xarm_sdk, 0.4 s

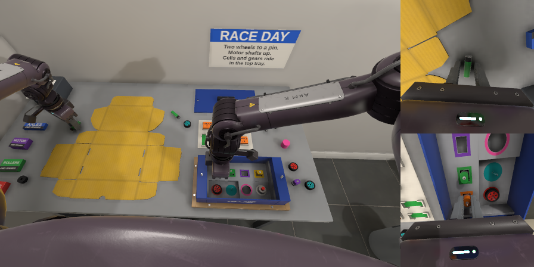R 368 -21 35, 0 0 -100, -100 -9 0, 14. L 503 585 15, 0 0 -100, 38 92 0, 29. Base. Head 7 57. Camera 126 12 640, 54 6 -84, 12 -99 0
right.set_servo_cartesian([368.4, -20.6, 35.3, -179.8, 0.0, -84.8])
right.set_gripper_position(110)
left.set_servo_cartesian([503.0, 584.5, 15.2, 179.8, 0.0, 157.6])
left.set_gripper_position(226)
base.move(0.0, 0.0, 0.0)
head.move(6.9, 56.9)

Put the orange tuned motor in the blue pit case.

right.set_servo_cartesian([368.6, -20.9, 28.6, -179.8, -0.1, -84.8])
right.set_gripper_position(226)
left.set_servo_cartesian([503.1, 584.4, 15.5, 179.8, 0.0, 157.6])
left.set_gripper_position(2)
base.move(0.1, -0.1, 0.0)
